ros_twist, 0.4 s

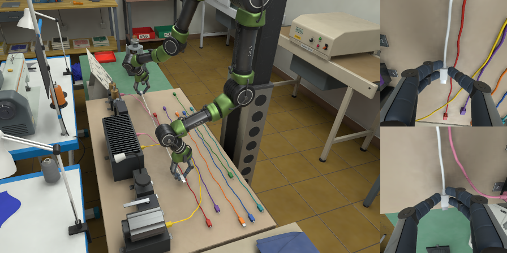R 319 -546 844, 2 -8 -100, 100 1 2, 9, tips 0 -12 145, 12 11 146, -12 15 147. L 315 248 841, 3 8 -100, -100 -1 -3, 9, tips 0 15 145, 12 -9 147, -12 -13 146. Base. Camera 630 1125 1768, -30 -76 -58, -94 34 4

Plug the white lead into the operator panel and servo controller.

right_twist: {linear: {x: -0.025, y: 0.015, z: 0.047}, angular: {x: 0.03, y: -0.01, z: 0.20}}
right_gripper: {position: 0.000}
right_thumb: {thumb_x: 0.000, thumb_y: 0.024, thumb_z: -0.014}
right_index: {index_x: 0.000, index_y: -0.019, index_z: -0.010}
right_middle: {middle_x: 0.000, middle_y: -0.020, middle_z: -0.009}
left_twist: {linear: {x: -0.026, y: 0.006, z: 0.049}, angular: {x: -0.03, y: -0.09, z: -0.24}}
left_gripper: {position: 0.000}
left_thumb: {thumb_x: 0.000, thumb_y: -0.024, thumb_z: -0.016}
left_index: {index_x: 0.000, index_y: 0.020, index_z: -0.011}
left_middle: {middle_x: 0.000, middle_y: 0.019, middle_z: -0.010}
cmd_vel: {linear: {x: 0.000, y: 0.000}, angular: {z: 0.000}}
